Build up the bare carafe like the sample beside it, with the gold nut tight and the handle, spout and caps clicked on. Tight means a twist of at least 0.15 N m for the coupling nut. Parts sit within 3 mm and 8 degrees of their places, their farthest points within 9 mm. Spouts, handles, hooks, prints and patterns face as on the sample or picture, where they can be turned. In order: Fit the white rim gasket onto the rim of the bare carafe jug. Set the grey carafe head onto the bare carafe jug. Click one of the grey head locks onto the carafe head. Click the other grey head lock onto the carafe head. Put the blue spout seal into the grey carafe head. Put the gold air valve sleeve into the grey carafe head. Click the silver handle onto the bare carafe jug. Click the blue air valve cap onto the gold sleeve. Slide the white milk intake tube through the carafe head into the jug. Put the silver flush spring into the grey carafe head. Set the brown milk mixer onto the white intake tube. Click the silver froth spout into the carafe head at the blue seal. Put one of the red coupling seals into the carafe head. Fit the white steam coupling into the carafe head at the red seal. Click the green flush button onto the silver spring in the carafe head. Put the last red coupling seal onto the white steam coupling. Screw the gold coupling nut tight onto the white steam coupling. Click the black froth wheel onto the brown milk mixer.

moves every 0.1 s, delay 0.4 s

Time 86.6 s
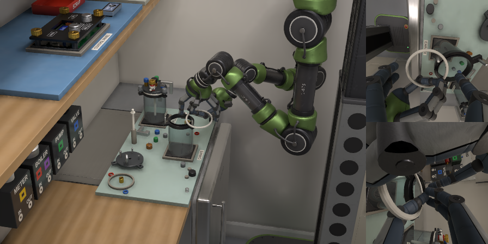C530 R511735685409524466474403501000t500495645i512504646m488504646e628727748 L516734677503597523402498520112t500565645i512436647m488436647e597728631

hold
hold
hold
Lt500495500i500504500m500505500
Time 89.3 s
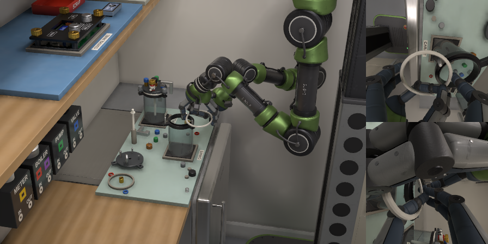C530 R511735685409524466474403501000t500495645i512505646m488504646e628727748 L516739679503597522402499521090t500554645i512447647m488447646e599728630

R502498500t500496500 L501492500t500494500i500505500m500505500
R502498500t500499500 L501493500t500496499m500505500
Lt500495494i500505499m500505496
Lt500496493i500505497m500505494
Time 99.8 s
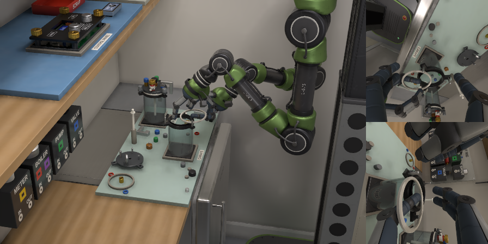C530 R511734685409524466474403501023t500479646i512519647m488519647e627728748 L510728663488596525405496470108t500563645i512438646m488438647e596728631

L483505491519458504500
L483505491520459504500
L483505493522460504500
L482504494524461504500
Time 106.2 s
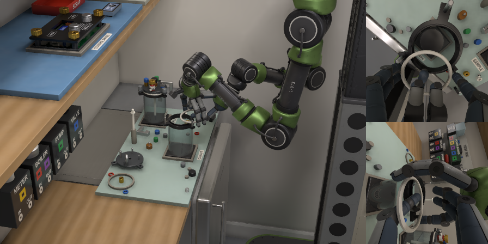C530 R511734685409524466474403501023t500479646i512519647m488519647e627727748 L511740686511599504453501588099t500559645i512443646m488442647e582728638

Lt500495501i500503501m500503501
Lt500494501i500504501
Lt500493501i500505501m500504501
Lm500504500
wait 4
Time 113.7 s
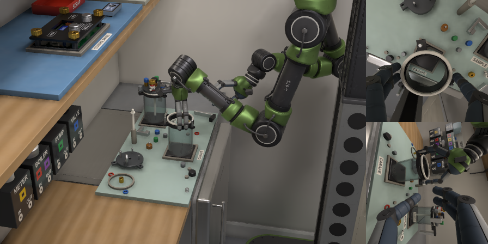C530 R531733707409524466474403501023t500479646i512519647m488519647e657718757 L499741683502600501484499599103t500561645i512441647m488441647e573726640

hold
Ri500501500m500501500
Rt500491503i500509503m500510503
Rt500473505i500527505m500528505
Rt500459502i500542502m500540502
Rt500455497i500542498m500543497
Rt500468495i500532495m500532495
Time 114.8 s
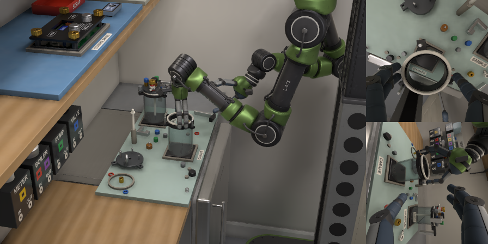C530 R531733707409524466474403501096t500442650i512556651m488555651e657718757 L499740683502600501484499599103t500561645i512441647m488441647e573726640

R500496502496501495500t500512500i500488500m500489500 L501481499t500513500i500487500m500487500
R500496505492503489500m500489500 L500477500500501501500t500513500i500487500m500487500
R499499507488505483500t500510499i500490499m500490499 L498480501501504502500
R499501508485508479500t500511499i500490499m500490499 L491491503502511505500
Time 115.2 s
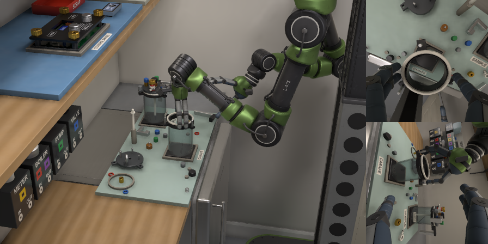C530 R531733707409524466474403501126t500425646i512573647m488573647e657718757 L499740683502600501484499599103t500561645i512441647m488441647e573726640

R498503509483510476500t500511500i500489500m500489500 L483502506502519509500
R499505509483512476500t500512500i500488500m500488500 L474514508502528514500
R498506509483513476500t500513498i500487498m500488499 L467522511502535518500
R498508509484514476500t500512494i500488494m500488495 L464526511500540520500
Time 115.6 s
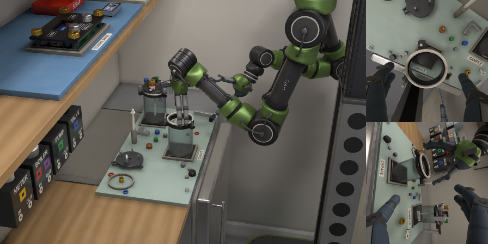C530 R531733708411531467465407509107t500437646i512561647m488561647e655719752 L499735683501600501485499599126t500574645i512427647m488427646e570725641

R498508509484515476500t500513488i500487488m500488489 L462527511498542521500
R498509509485516476500t500513486i500488486m500487485 L462526510496542522500
R498510510486517477500t500511489i500489489m500489488 L462525508494542522500
R498511509487518477500t500511494i500490494m500490493 L463523506491542522500
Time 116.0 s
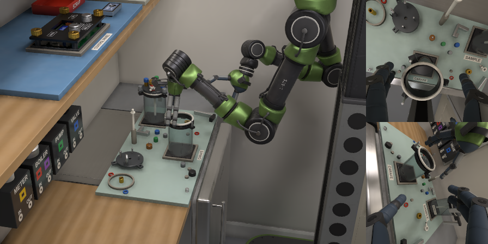C530 R530735712417548470444423531079t500451645i512547646m488548647e647723745 L491737685489599504512497599126t500575645i512427647m488427647e567724641

R498511509487519478500t500510498i500490498m500490498 L464521505488542522500
R497511509488520478500t500505500i500495500m500490500 L466519503485542521500
R497512510489521478500t500505500i500495500m500495500 L467517502483541520500
R497512511490522478500t500504500i500495500m500495500 L469513499481541518500
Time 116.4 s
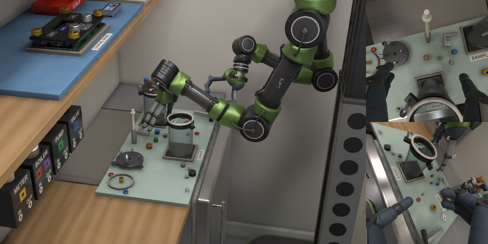C530 R530737714426562474435444551050t500466633i512532634m488533634e638726742 L480745688472595510550506586126t500575645i512427647m488427647e562723643

R497511511491523479500t500503499i500498500m500500499 L471511496480540517500
R498510512493524479500t500503500i500497500m500498500 L474507494478540515500
R498510512494524479500t500502499i500499500 L477505492476540513500
R498509513495525479500t500500501i500500501m500500501 L480502490474540510500
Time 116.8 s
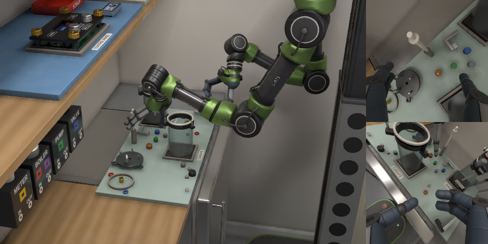C530 R529742718440578479438472573029t500476630i512523630m488521631e631727740 L466753690454587515581535547126t500575645i512427647m488427647e556720645

R497509513496525480500t500502499i500498499m500498499 L482499488473540508500
R497508514497525480500t500500501i500499500m500499500 L486497486473540505500
R496507515498526481500 L489496484473540503500
R497507515500526481500 L492495483473540501500
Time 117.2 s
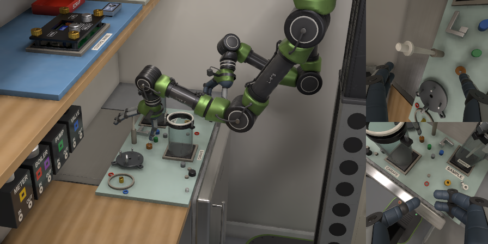C530 R528746722456589486455492589023t500480629i512519630m488520630e625728740 L456756688446582518584555498126t500575645i512427647m488427647e551717648

R497507515501526481500 L494494483473540500500
R498508514502524482500 L496494483474540498500
R498508513502522484500 L499495482475541496500
R498509510502516489500 L500495482476542495500
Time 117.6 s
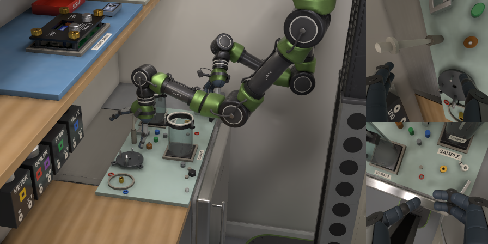C530 R527749727474596492482504598021t500480630i512519630m488519630e618729740 L451756684448584517567552447126t500575645i512427647m488427647e547714651

R499510506502510493500 L501496482477542494500
R500508503502505496500 L502497483479543493500
R501505502 L503499484481543491500
R501503501 L503500484482544491500
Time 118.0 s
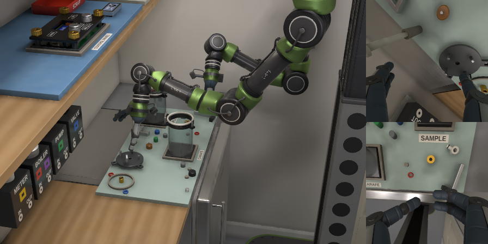C530 R526752731491600497507503600021t500480630i512519630m488519631e612728741 L449755679455588514539534414126t500575645i512427647m488427647e546713653

R501501500500501500500 L503501485484544490500
L503503486486545490500
L503505487488545489500
L503507488490544490500
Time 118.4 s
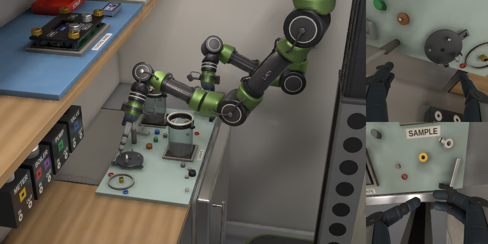C530 R526755733500600500519500598021t500480630i512519630m488519631e610728741 L449754673468594510496509401126t500575645i512427647m488427647e547714652

L503508489492542490500
L502509491494537492500
L502509493496530493500
L502509495498521495500
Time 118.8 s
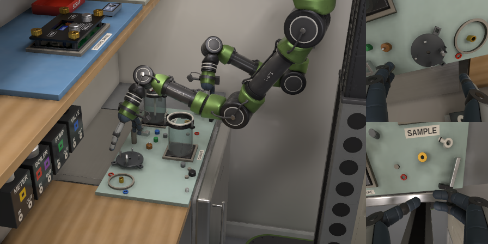C530 R526755734500600500520500598021t500480630i512519630m488519631e611728741 L451755668485599505443496418126t500575645i512427647m488427647e549715650

L502509497499513497500
L501508498
L501505499
L501502500500501500500
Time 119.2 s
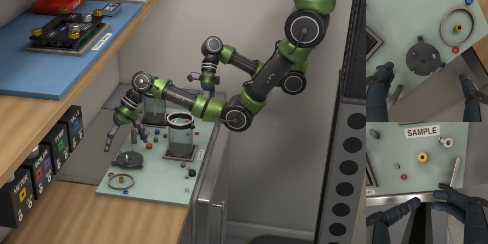C530 R526755733500600500520500598021t500480630i512519630m488519631e611728741 L451758665497600501414498450126t500575645i512427647m488427647e549716647

L501501500
hold
hold
hold
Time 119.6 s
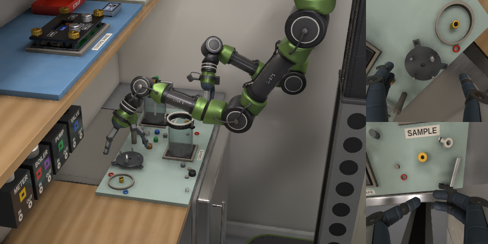C530 R526755733500600500520500598021t500480630i512519630m488519631e611728741 L452761664500600500408500460126t500575645i512427647m488427647e550717646

L501508499
L502516499
L502523499
L501524500
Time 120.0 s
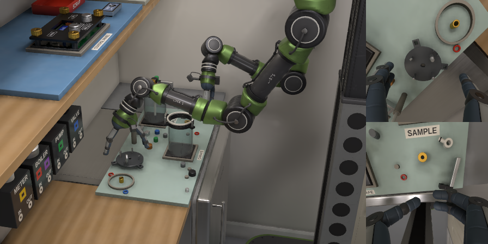C530 R526755733500600500520500598021t500480630i512519630m488519631e611728741 L451761664500600500408500460126t500575645i512427647m488427647e550717646

L501523500
L501521500
L501515500
hold
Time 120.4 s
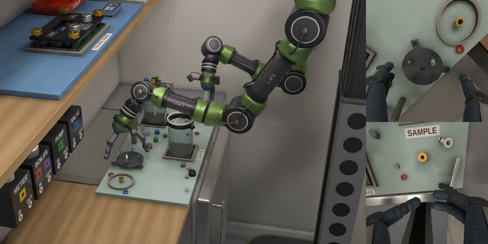C530 R526755733500600500520500598021t500480630i512519630m488519631e611728741 L452766664500600500408500460126t500575645i512427647m488427647e550717646

hold
hold
hold
Lt500495500i500505500m500505500
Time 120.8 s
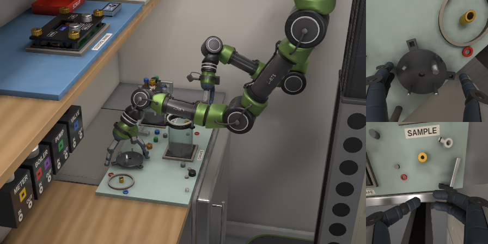C530 R526755733500600500520500598021t500480630i512519630m488519631e611728741 L452773664500600500408500460126t500575645i512427647m488427647e551717646

L501500500
Lt500495500m500505500
Lt500495500i500504500m500504500
Lt500495500i500504500m500505500
Lt500495500i500504500
Lt500499500i500504500m500499500
Lt500492502i500504501m500506501
Lt500473503i500519503m500521503
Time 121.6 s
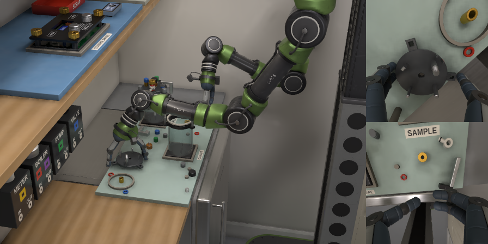C530 R526755733500600500520500598021t500480630i512519630m488519631e611728741 L452774664500600500408500460117t500568646i512433647m488433647e551717646

Lt500455499i500533502m500535502
Lt500450496i500539501m500539501
L501498500i500541500m500541500
L501491500
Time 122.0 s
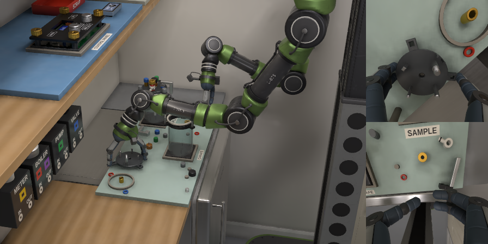C530 R526755733500600500520500598021t500480630i512519630m488519631e611728741 L452774664500600500408500460113t500565646i512435647m488435647e551717646

L502481500m500542500
L504468503t500452496
L506457507
L510447514500500499500
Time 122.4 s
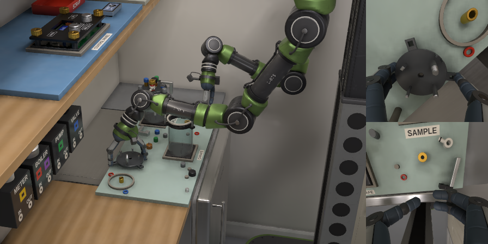C530 R526755733500600500520500598021t500480630i512519630m488519631e611728741 L452773664500600500408500460109t500562646i512436647m488435647e551717646

L514441519500500498500
L519438523500499498500
L523439524500499498500
L531443524500499498500
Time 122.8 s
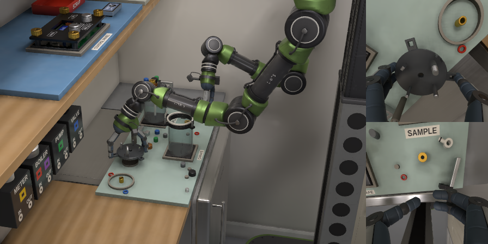C530 R526755733500600500520500598021t500480630i512519630m488519631e611728741 L453764666500600500408500460109t500562646i512436647m488435647e551717646

L539449522
L549458519
L557468514500500500500
L562479511
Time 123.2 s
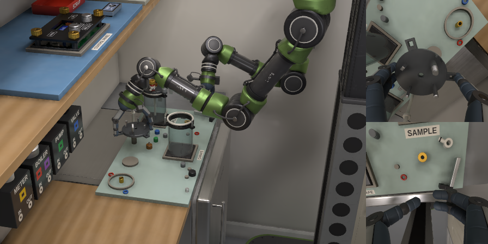C530 R526755733500600500520500598021t500480630i512519630m488519631e611728741 L457746672501600500408501460109t500562646i512436647m488435647e550716649

L564487507500501501500
L559494505
L551499503499501501500
L539502502
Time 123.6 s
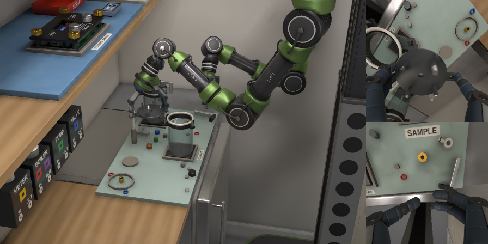C530 R526755734500600500520500598021t500480630i512519630m488519631e611728741 L473731679501600500409502460109t500562646i512436647m488435647e554718652

L528504501
L516507500
L508509500
L503508500
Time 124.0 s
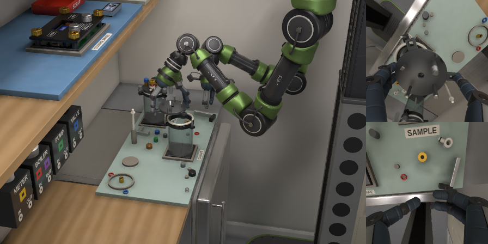C530 R526755734500600500520500598021t500480630i512519630m488519631e610728741 L492729681500600500408500460109t500562646i512436647m488435647e566723650

L502506500
hold
L501502499
hold
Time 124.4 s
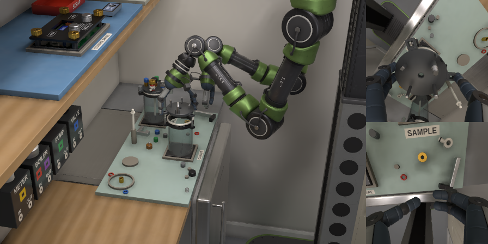C530 R526755734500600500520500598021t500480630i512519630m488519631e610728741 L497731681500600499408500461109t500562646i512436647m488435647e571724648

hold
hold
hold
L501499500
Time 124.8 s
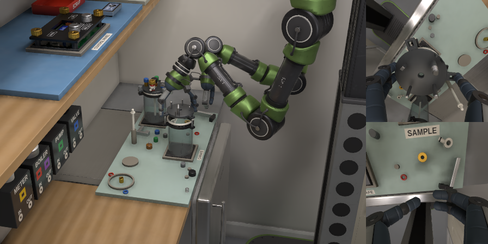C530 R526755734500600500520500598021t500480630i512519630m488519631e610728741 L497732681500600499408500461109t500562646i512436647m488435647e572725648

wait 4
L501501500
L502504500
L502506500
L502507500
L501507500
L501507499
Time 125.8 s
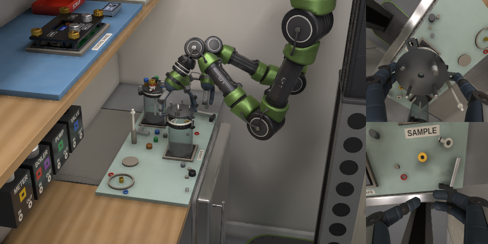C530 R526755734500600500520500598021t500480630i512519630m488519631e610728741 L497733682500600499408500461109t500562646i512436647m488435647e572725648

L501507499
L501507499
L501508499
L501507500
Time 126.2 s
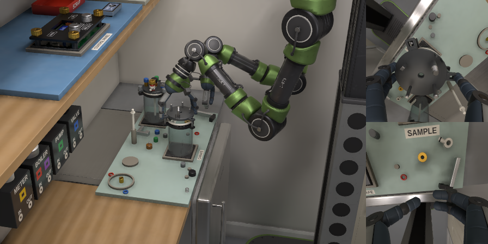C530 R526755734500600500520500598021t500480630i512519630m488519631e610728741 L497735682500600499408500461109t500562646i512436647m488435647e573725647

hold
L501499499
hold
hold
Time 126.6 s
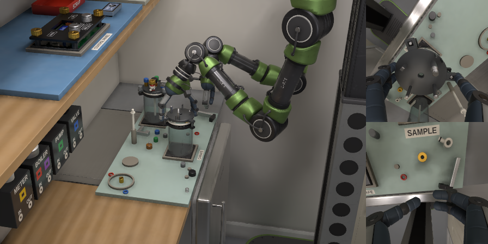C530 R526755734500600500520500598021t500480630i512519630m488519631e610728741 L497737682500600499408499460109t500562646i512435647m488435647e574725646

hold
hold
hold
hold
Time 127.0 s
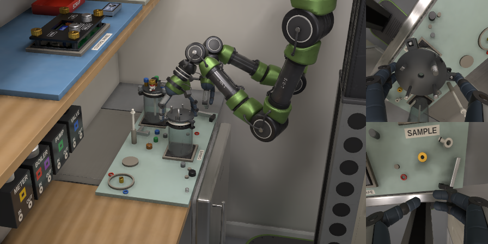C530 R526755734500600500520500598021t500480630i512519630m488519631e610728741 L497737682499600499408499461109t500562645i512436647m488435647e574726646

L500500500
L500502500
L500504500
L501506500
L501508499
L501510499
L501512499
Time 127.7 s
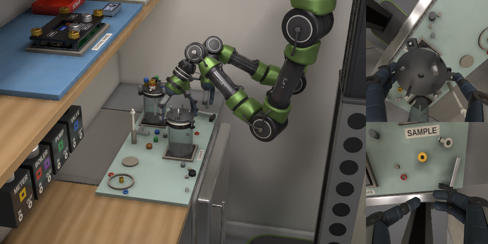C530 R526755734500600500520500598021t500480630i512519630m488519631e610728741 L497737682500600499408500460109t500562645i512436647m488435647e574725646

L501513499
L501514499t500452496i500540501m500541501
L501515500
L501514500
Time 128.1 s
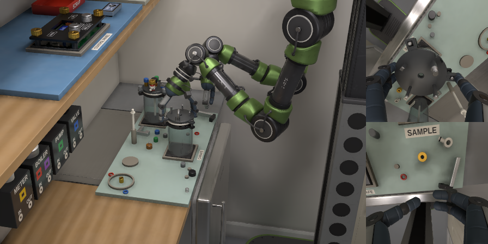C530 R526755734500600500520500598021t500480630i512519630m488519631e610728741 L497738682499600499408498460109t500562645i512435647m488435647e575726646

hold
hold
L500500500
hold
